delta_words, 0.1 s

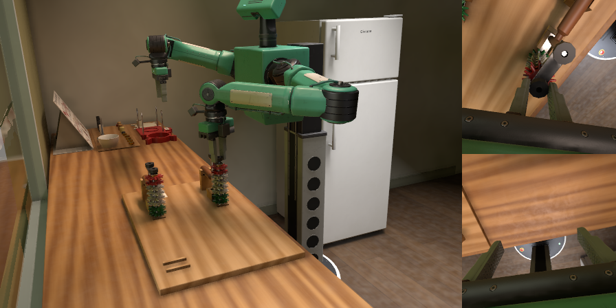R -295 270 1703, 0 100 0, -32 0 95, 110. L -55 400 1262, 2 100 0, 71 -1 70, 26. Base. Camera 580, -1 30 96, 100 4 0

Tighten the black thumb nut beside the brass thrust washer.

R right 0 tipaway 0 L right 0 cw 24 close 26 B500500500
